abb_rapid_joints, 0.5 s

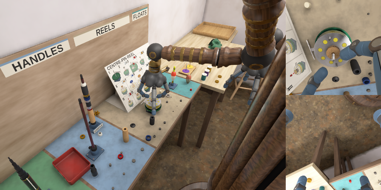R joints 37 27 -88 105 28 -104 -32, 506 7 185, 0 0 -100, 0 100 0, 195, tips 0 -110 179, 109 0 179, 0 109 179, -109 0 179. L joints -40 42 122 109 -35 -85 21, 377 492 105, 0 0 -100, 29 -96 0, 41, tips 0 30 163, 145 0 158, 0 -30 163, -146 0 157. Torso joints 566. Base. Camera -391 301 764, 74 24 -63, 31 -95 0
T_ROB_R: MoveAbsJ [36.8,27.1,-87.9,104.6,27.8,-103.9,-31.9], vmax, fine, tool0;
T_ROB_R: g_MoveTo 195.4;
T_ROB_R: Set_thumb [0.0,-109.6,178.9];
T_ROB_R: Set_index [109.4,0.0,179.0];
T_ROB_R: Set_middle [0.0,109.4,179.0];
T_ROB_R: Set_ring [-109.4,0.0,179.0];
T_ROB_L: MoveAbsJ [-39.8,42.5,121.5,109.4,-35.1,-84.7,20.8], vmax, fine, tool0;
T_ROB_L: g_MoveTo 40.7;
T_ROB_L: Set_thumb [0.0,30.1,162.8];
T_ROB_L: Set_index [145.4,-0.3,157.8];
T_ROB_L: Set_middle [-0.1,-30.3,163.1];
T_ROB_L: Set_ring [-146.1,0.0,157.5];
Set_torso [565.6];
Set_base [0.0,0.0,0.0];

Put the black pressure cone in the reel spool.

T_ROB_L: MoveAbsJ [-47.5,31.1,127.2,113.7,-24.2,-93.1,-10.4], vmax, fine, tool0;
T_ROB_L: Set_thumb [0.0,29.9,162.8];
T_ROB_L: Set_index [145.5,-0.3,157.7];
T_ROB_L: Set_middle [-0.1,-30.4,163.0];
T_ROB_L: Set_ring [-146.0,0.0,157.6];
